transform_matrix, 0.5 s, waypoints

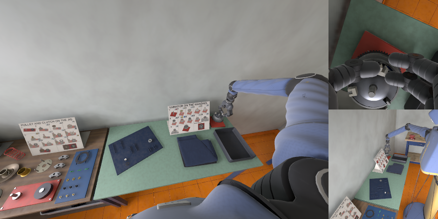R 721 -856 903, 4 -12 -99, -98 -21 -1, 9, tips 0 -16 159, 15 17 163, -15 14 161. Base. Camera 135 -35 1735, 69 -21 -69, -29 -96 -1
matrix: 0.205 -0.978 0.038 0.721 -0.970 -0.208 -0.124 -0.856 0.129 -0.011 -0.992 0.903; gripper: 0.009; thumb: 0.000 -0.016 0.159; index: 0.015 0.017 0.163; middle: -0.015 0.014 0.161
base: 0.000 0.000 0.000

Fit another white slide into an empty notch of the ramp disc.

matrix: 0.206 -0.978 0.036 0.722 -0.952 -0.209 -0.225 -0.855 0.227 0.012 -0.974 0.897; gripper: 0.005; thumb: 0.000 -0.015 0.158; middle: -0.015 0.010 0.159
